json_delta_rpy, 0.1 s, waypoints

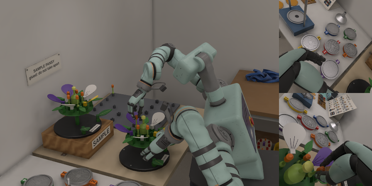R 467 27 955, 0 0 -100, 67 75 0, 3, tips 13 27 105, 14 49 106, 6 36 58. L 329 353 1038, 36 -80 -48, -52 -60 62, 81, tips 13 10 103, 18 -89 104, 3 -89 105. Base. Camera 119 1372 1680, 22 -89 -41, -97 -23 -3

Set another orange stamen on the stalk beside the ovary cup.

{"right": {"position": {"x": 0.4, "y": -0.3, "z": 0.0}, "grip": 0.00, "thumb": {"thumb_x": 0.7, "thumb_y": 4.9, "thumb_z": -1.1}, "index": {"index_x": 0.7, "index_y": -4.9, "index_z": -1.4}, "middle": {"middle_x": 0.0, "middle_y": 0.0, "middle_z": -0.2}}, "left": {"position": {"x": 0.2, "y": -0.9, "z": 0.2}, "rotation": {"roll": -0.1, "pitch": -0.1, "yaw": -0.3}}, "base": {"forward": 0.5, "left": -0.7, "turn_left": 0.1}}
